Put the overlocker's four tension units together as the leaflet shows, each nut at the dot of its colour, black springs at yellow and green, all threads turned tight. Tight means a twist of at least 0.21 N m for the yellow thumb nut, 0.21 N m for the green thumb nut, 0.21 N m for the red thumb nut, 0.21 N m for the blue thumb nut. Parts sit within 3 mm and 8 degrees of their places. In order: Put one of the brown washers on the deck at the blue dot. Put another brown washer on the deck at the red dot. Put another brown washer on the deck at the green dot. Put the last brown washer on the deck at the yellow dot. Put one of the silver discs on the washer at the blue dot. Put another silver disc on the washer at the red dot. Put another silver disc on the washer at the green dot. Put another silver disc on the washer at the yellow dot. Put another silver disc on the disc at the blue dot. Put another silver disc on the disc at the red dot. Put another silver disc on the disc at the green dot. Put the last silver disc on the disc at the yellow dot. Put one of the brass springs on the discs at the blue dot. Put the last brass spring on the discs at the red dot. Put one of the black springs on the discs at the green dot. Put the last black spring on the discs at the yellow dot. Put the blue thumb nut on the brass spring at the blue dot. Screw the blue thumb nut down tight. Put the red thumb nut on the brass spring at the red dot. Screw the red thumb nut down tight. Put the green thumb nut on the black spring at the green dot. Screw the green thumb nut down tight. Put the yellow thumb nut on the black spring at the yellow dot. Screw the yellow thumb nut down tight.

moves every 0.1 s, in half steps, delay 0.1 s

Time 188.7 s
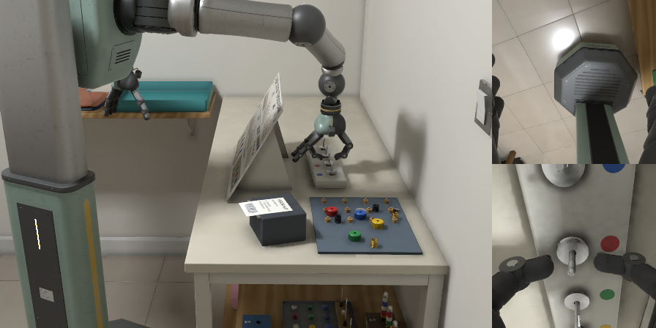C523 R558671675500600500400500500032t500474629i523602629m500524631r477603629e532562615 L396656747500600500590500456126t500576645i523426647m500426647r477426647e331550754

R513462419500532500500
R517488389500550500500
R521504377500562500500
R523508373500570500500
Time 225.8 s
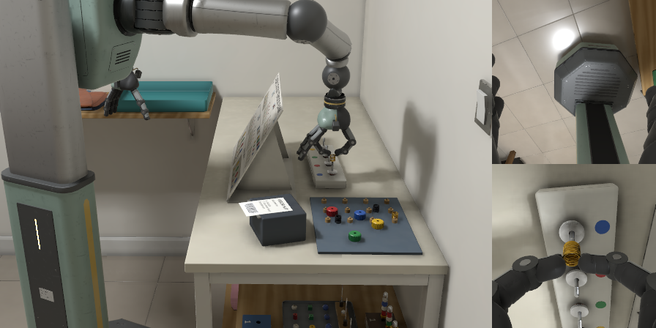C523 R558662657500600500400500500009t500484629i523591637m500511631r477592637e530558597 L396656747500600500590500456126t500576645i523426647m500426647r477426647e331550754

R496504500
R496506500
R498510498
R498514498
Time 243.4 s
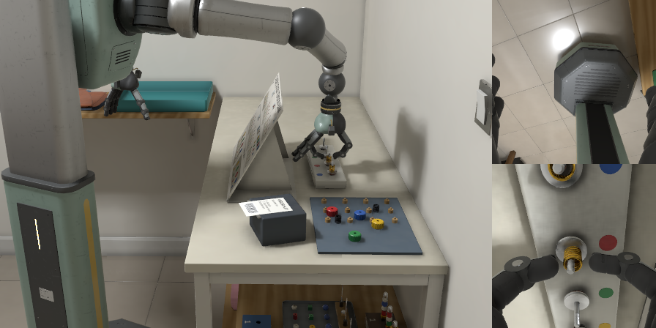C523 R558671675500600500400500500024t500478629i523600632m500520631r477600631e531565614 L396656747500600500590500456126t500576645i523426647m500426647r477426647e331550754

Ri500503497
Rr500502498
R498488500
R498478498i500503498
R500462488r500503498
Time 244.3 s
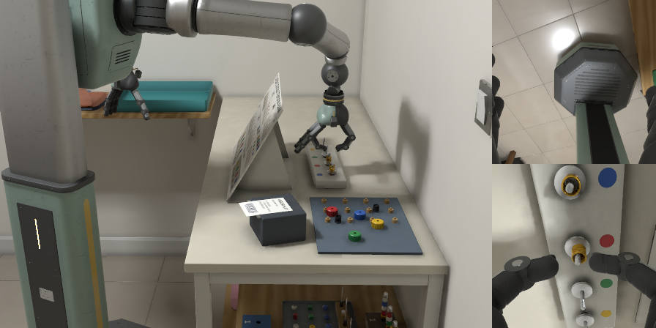C523 R560663668500600500400500504024t500478629i523602630m500520631r477600631e531561607 L396656747500600500590500456126t500576645i523426647m500426647r477426647e331550754

R528500405500526500500
R528502405500530500500
R528500407500530500500
R528500405500530500500
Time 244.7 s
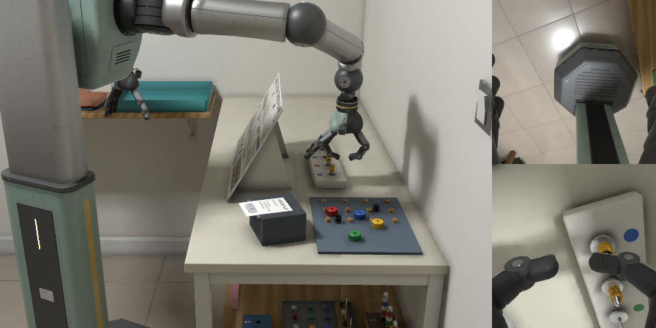C523 R566663651500600500402500520024t500478629i523603629m500520631r477602629e529559593 L396656747500600500590500456126t500576645i523426647m500426647r477426647e331550754

R528502405500530500500
R528502407500530498500
R528502407500528498500
R528504405500524500500
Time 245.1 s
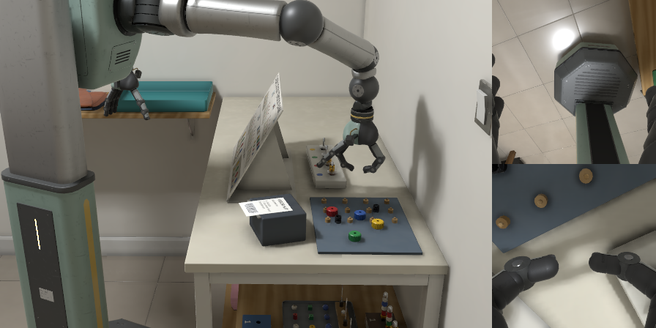C523 R574664628500600500410500544024t500478629i523603629m500520631r477602629e526556583 L396656747500600500590500456126t500576645i523426647m500426647r477426647e331550754

R526506411500520500500
R523516425500514500500
R516524449
R507526472
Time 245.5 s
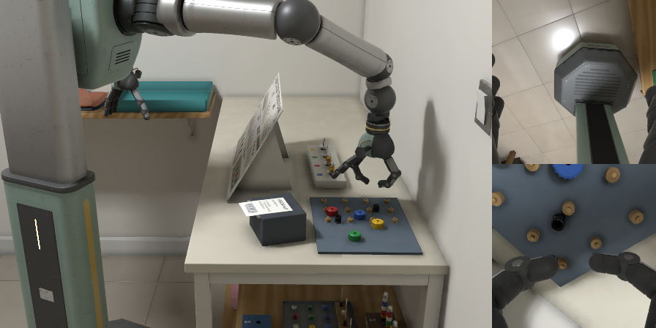C523 R580666609500600500418500558024t500478629i523603629m500520631r477602629e524555578 L396656747500600500590500456126t500576645i523426647m500426647r477426647e331550754

R500520492
R496510500
R496500500500502498500
hold
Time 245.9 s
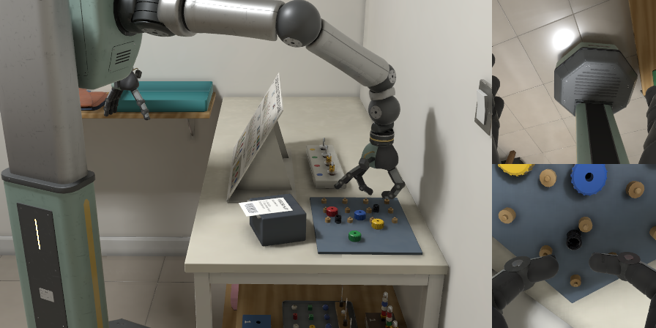C523 R581671606500600500418500558024t500478629i523603629m500520631r477602629e524556580 L396656747500600500590500456126t500576645i523426647m500426647r477426647e331550754

hold
R496512500
R496524502
R496526500
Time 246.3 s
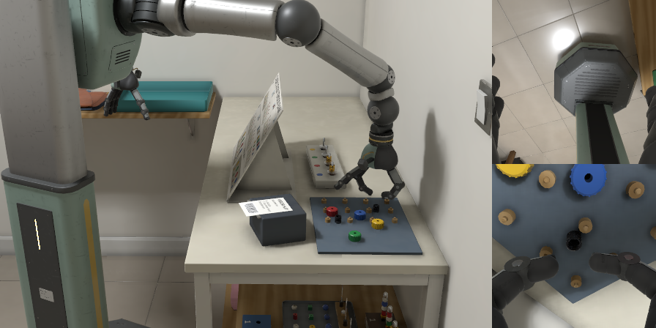C523 R581672606500600500419500559024t500478629i523603629m500520631r477602629e524556580 L396656747500600500590500456126t500576645i523426647m500426647r477426647e331550754

R496524500
R496518500
R498510498
R498504498
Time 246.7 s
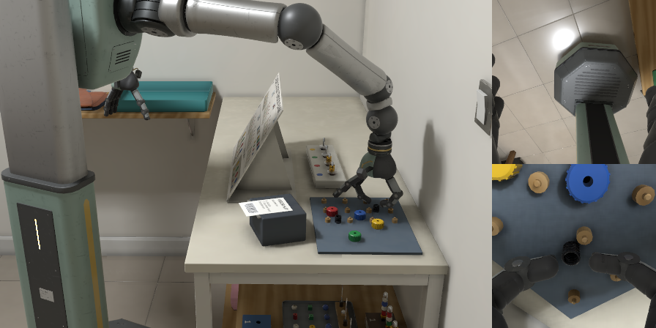C523 R580677606500600500419500558024t500478629i523603629m500520631r477602629e525558582 L396656747500600500590500456126t500576645i523426647m500426647r477426647e331550754

hold
hold
Rt500502500m500498500
Rt500505500m500495500
Rm500495500
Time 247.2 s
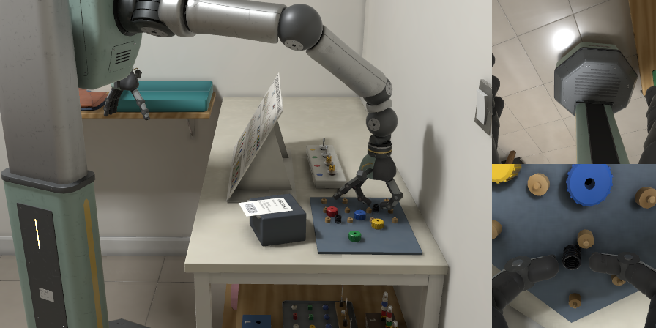C523 R580679606500600500419500558022t500479629i523603629m500519631r477602629e525558583 L396656747500600500590500456126t500576645i523426647m500426647r477426647e331550754

Rt500504500m500495500
Rt500503500m500495500
Rt500503500m500495500
Rt500503500m500495500
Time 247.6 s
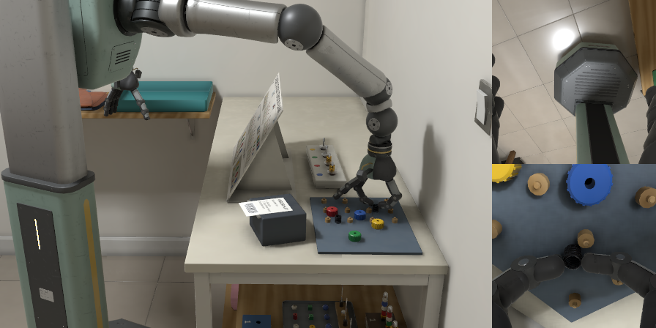C523 R580679606500600500419500558012t500483629i523603629m500513631r477602629e525558583 L396656747500600500590500456126t500576645i523426647m500426647r477426647e331550754

Rt500500499i500499501m500498498
Ri500497503m500497497r500496504
R498492500t500500498i500495504r500495505
R498484500t500502499i500494505m500497499r500494505
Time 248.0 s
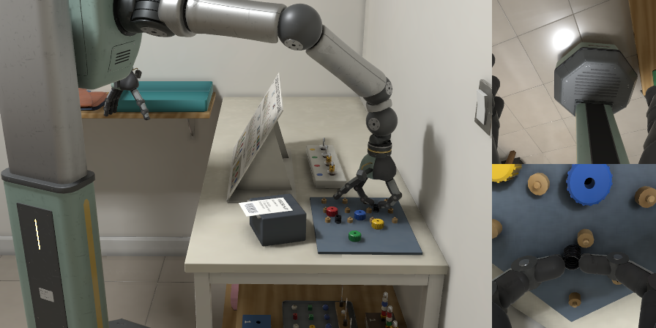C523 R580678606500600500419500558011t500483629i523601630m500512630r477601630e525558583 L396656747500600500590500456126t500576645i523426647m500426647r477426647e331550754

R498476498t500503499i500494505r500497503
R496472498i500495504r500498502
R496466498i500494504r500497502
R498464500i500496503r500498501
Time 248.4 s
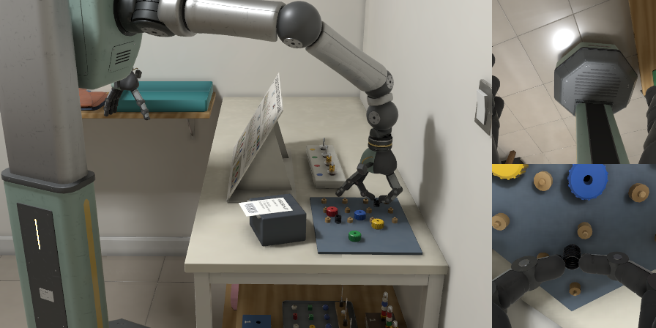C523 R580674606500600500419500558010t500484629i523595636m500512631r477597634e525557581 L396656747500600500590500456126t500576645i523426647m500426647r477426647e331550754

R498476498i500497502r500499500
hold
hold
R498498500
R498496500
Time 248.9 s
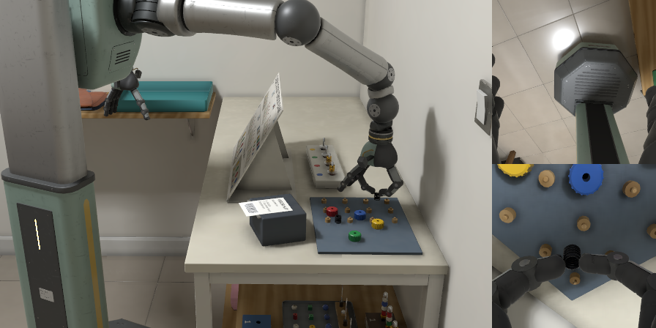C523 R580670606500600500419500558010t500484629i523591638m500512631r477591639e524555579 L396656747500600500590500456126t500576645i523426647m500426647r477426647e331550754

R496488500
R496478502500498500500
R491472522500496500500
R486472547500494500500
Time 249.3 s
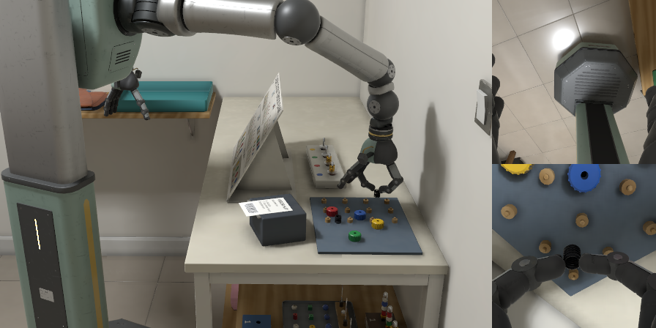C523 R580667607500600500418500558010t500484629i523591638m500512631r477591639e523554578 L396656747500600500590500456126t500576645i523426647m500426647r477426647e331550754

R479478571500488500500
R474484587500482500500
R472486595500478500500
R474486595500476500500
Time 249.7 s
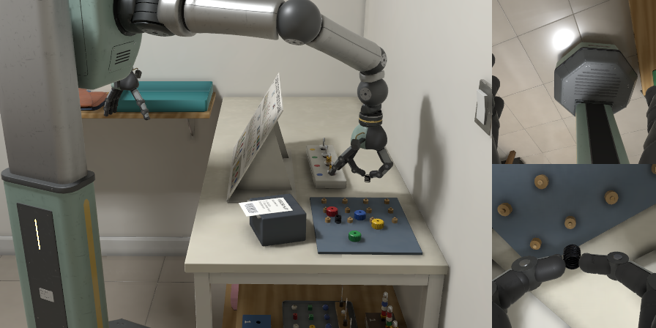C523 R576663623500600500413500549010t500484629i523591638m500512631r477591639e525555580 L396656747500600500590500456126t500576645i523426647m500426647r477426647e331550754

R472488597500474500500
R472488597500472500500
R472488597500472500500
R474488593500472500500
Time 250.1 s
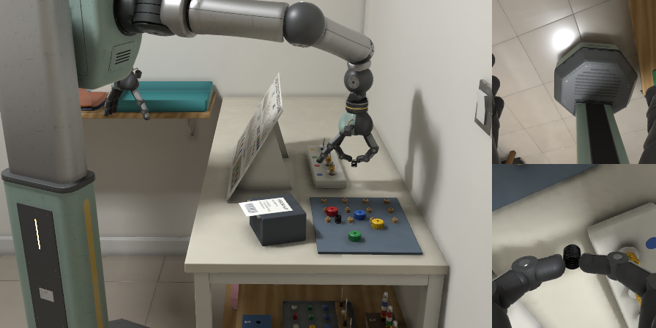C523 R570661645500600500405500530010t500484629i523591638m500512631r477591639e528558590 L396656747500600500590500456126t500576645i523426647m500426647r477426647e331550754

R472488595500474500500
R472488595500476500500
R474488595500476500500e509506578
R474488595500478500500
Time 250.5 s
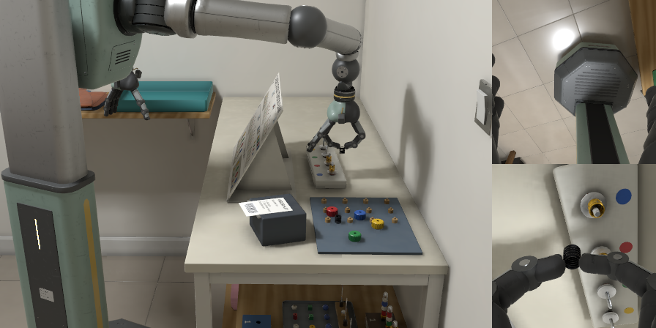C523 R565659666500600500401500511010t500484629i523591638m500512631r477591639e531562603 L396656747500600500590501456126t500576645i523426647m500426647r477426647e331550754

R472486595500484500500
R472492591500490500500
R477502577
R482512557
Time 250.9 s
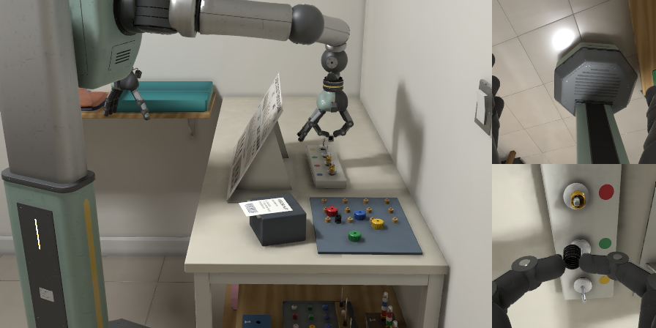C523 R560657686499600500400499500010t500484629i523591638m500512631r477591639e531563620 L396656747500600500590500456126t500576645i523426647m500426647r477426647e331550754

R489518530
R494518508
R498510498
hold
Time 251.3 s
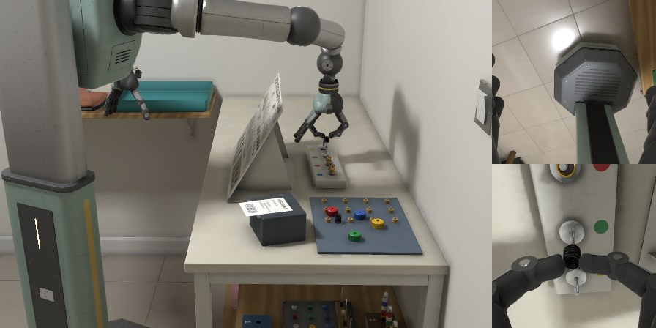C523 R558661692500600500400500500010t500484629i523591638m500512631r477591639e530565628 L396656747500600500590500456126t500576645i523426647m500426647r477426647e331550754

hold
hold
R496500500
R496504498
R496504498
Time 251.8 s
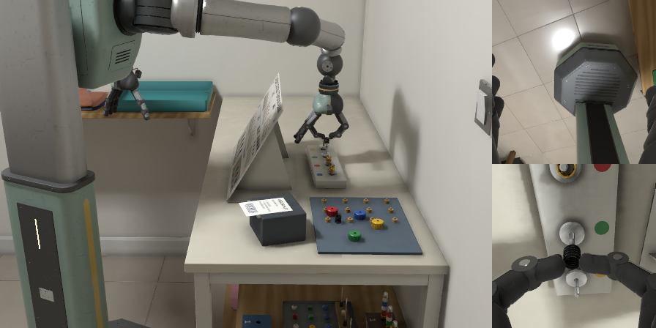C523 R558662692500600500400500500010t500484629i523591638m500512631r477591639e530566628 L396656747500600500590500456126t500576645i523426647m500426647r477426647e331550754

R498504498
hold
R496502500
R496504500
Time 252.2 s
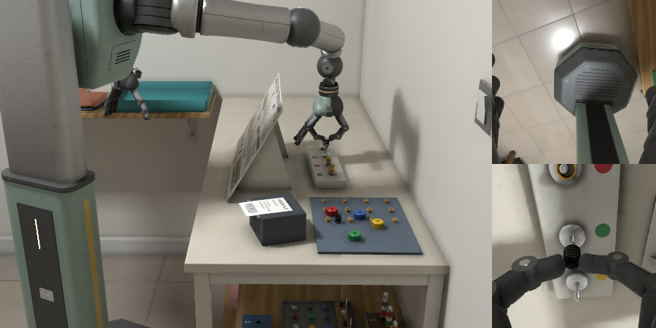C523 R558663692500600500400500500010t500484629i523591638m500512631r477591639e530566628 L396656747500600500590500456126t500576645i523426647m500426647r477426647e331550754

R498506498
R498510498
R496514498
R496518498
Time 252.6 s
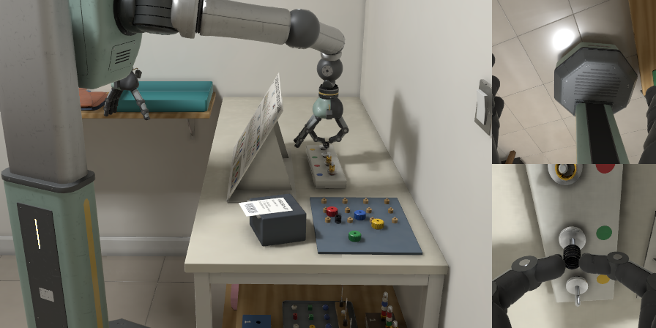C523 R558665692500600500400500501010t500484629i523591638m500512631r477591639e530567629 L396656747500600500590500456126t500576645i523426647m500426647r477426647e331550754

R498518500
R498512500
R498508498t500502500r500504497
Rt500501500m500499500r500502499
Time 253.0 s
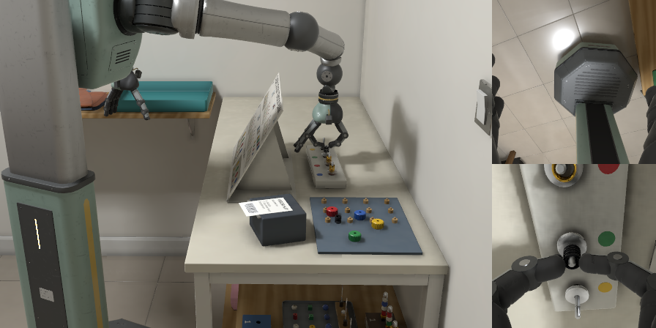C523 R558669692500600500400500501010t500484629i523591638m500512631r477591639e529569630 L396656747500600500590500456126t500576645i523426647m500426647r477426647e331550754

Rt500499500m500501500r500501500
hold
Rt500498500m500502500
Rt500496500i500505497m500505500r500505497
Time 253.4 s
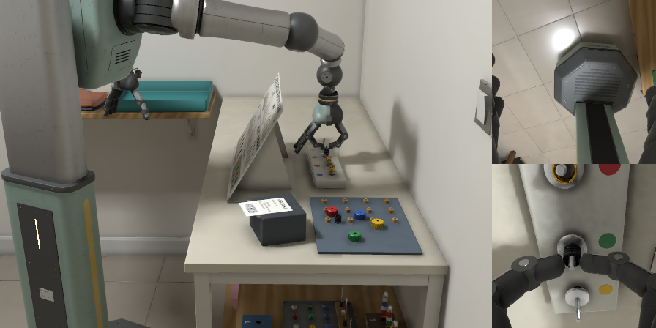C523 R558670692500600500400500500011t500483629i523591638m500512631r477591639e529569630 L396656747500600500590500456126t500576645i523426647m500426647r477426647e331550754

Rt500494500i500508494m500507500r500509493
Rt500496500i500509493
Rm500504500r500508493
Ri500507494
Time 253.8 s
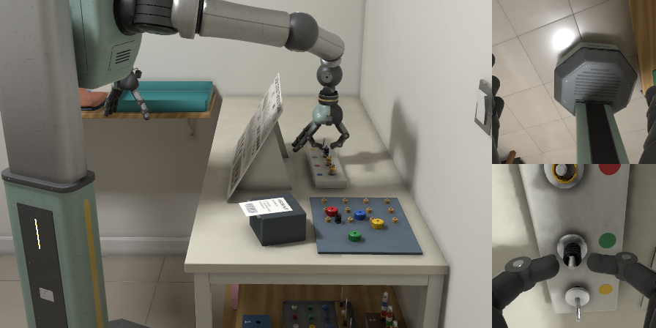C523 R558670692500600500400500500022t500479629i523597634m500519631r477598633e529569630 L396656747500600500590500456126t500576645i523426647m500426647r477426647e331550754

Rr500504497
Ri500504496
R496498498
hold
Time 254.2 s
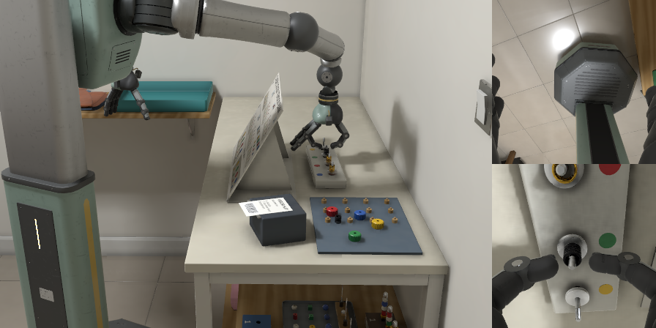C523 R558670692500600500400500500024t500478629i523602630m500520631r477602629e529569630 L396656747500600500590500456126t500576645i523426647m500426647r477426647e331550754

hold
hold
R498486500
R498476496
R499464478500502498500
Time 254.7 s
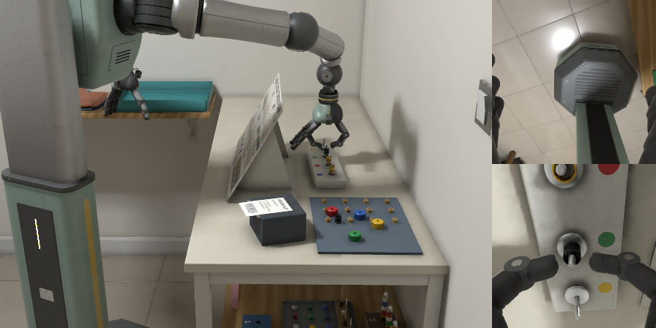C523 R558668692500600500400500500024t500478629i523602629m500520631r477602629e529569630 L396656747500600500590500456126t500576645i523426647m500426647r477426647e331550754

R500462456500506500500
R505472430500510500500
R508486406500516500500
R508496396500520500500
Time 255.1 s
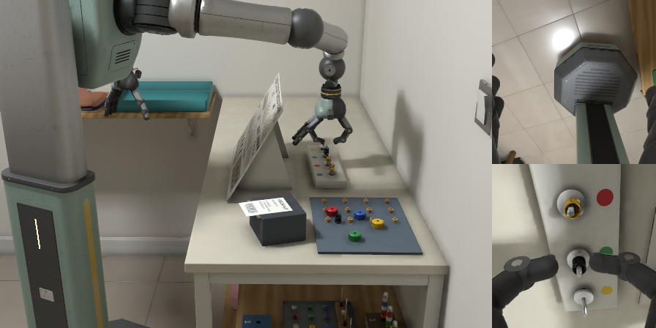C523 R559662680500600500400500506024t500478629i523602629m500520631r477602629e531565619 L396656747500600500590500456126t500576645i523426647m500426647r477426647e331550754

R508500396500522500500
R508502398500522500500
R508502396500524500500
R504500396500526500500
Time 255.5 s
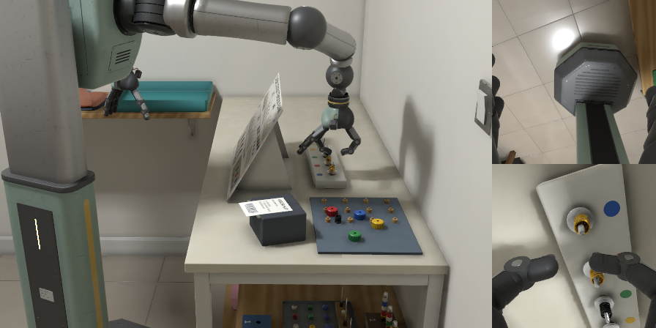C523 R562663658500600500403500523024t500478629i523602629m500520631r477602629e530562600 L396656747500600500590500456126t500576645i523426647m500426647r477426647e331550754

R500500394500528500500
R496500394500528500500
R490500396500526500500
R484500399500526500500
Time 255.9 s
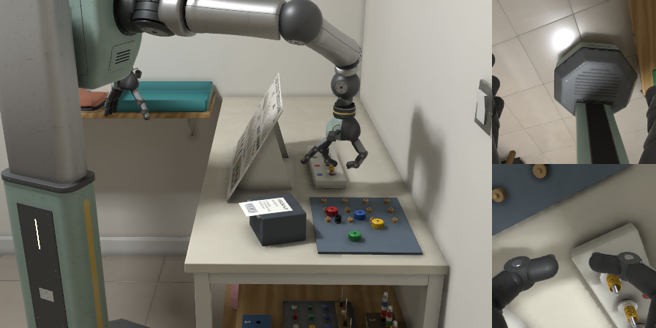C523 R562664635500600500409500542024t500478629i523602629m500520631r477602629e526556583 L396656747500600500590500456126t500576645i523426647m500426647r477426647e331550754

R480502399500526500500e467474437 Le504500502
R478502399500524500500e463476437
R478500399502522500500
R478502395500520500500
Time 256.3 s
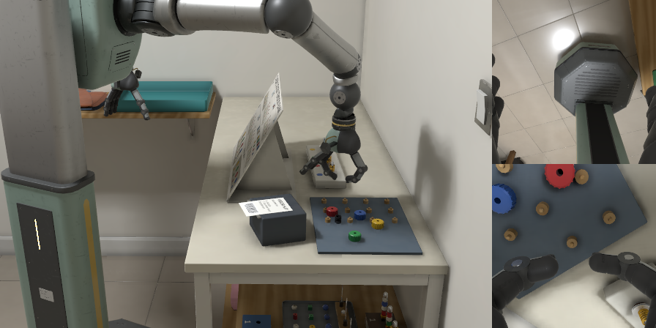C523 R558664613500600500419500559024t500478629i523602629m500520631r477602629e518549569 L396656747500600500590500456126t500576645i523426647m500426647r477426647e331550754

R480506401500516500500
R483516417500510500500
R486524441500506500500
R491526466
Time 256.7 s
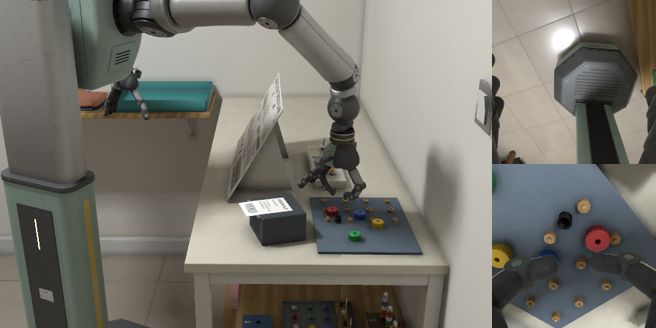C523 R554667593500600500425500567024t500478629i523602629m500520631r477602629e511543560 L396656747500600500590500456126t500576645i523426647m500426647r477426647e331550754

R496522488
R498512498e506512506
Re500510498
hold
